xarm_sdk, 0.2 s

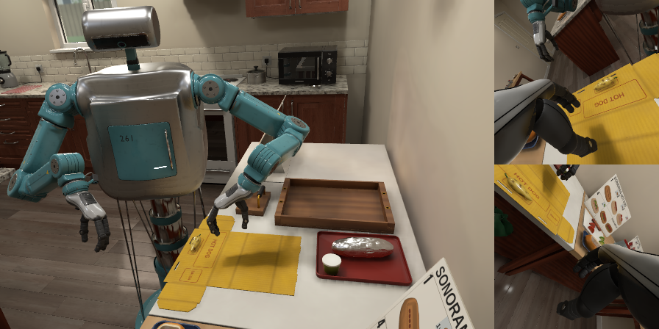R 407 -98 117, 23 -18 -96, 60 80 0, 59, tips 15 10 124, 21 84 125, 4 84 125. L 371 275 104, 4 0 -100, -15 99 -1, 63, tips 15 -8 124, 22 -86 125, 4 -86 125. Base. Camera 1200 327 670, -91 1 -41, 4 100 -7
right.set_servo_cartesian([407.0, -98.4, 116.6, -179.9, 16.8, 143.0])
right.set_gripper_position(525)
right.move_thumb(14.9, 9.8, 124.5)
right.move_index(21.5, 84.2, 125.1)
right.move_middle(4.4, 84.0, 124.9)
left.set_servo_cartesian([370.6, 275.1, 104.1, -179.6, 2.4, -171.5])
left.set_gripper_position(560)
left.move_thumb(15.1, -7.7, 124.3)
left.move_index(21.6, -86.0, 125.4)
left.move_middle(3.7, -86.1, 125.5)
base.move(0.0, 0.0, 0.0)

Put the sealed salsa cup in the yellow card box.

right.set_gripper_position(528)
right.move_thumb(15.0, 9.9, 124.5)
right.move_index(21.4, 84.4, 125.1)
right.move_middle(4.4, 83.7, 125.0)
left.set_servo_cartesian([395.6, 321.2, 104.9, -179.7, 1.8, -162.0])
left.set_gripper_position(565)
left.move_thumb(15.2, -7.5, 124.3)
left.move_index(21.5, -86.2, 125.4)
left.move_middle(3.7, -86.3, 125.5)
base.move(-0.2, -0.1, 0.0)
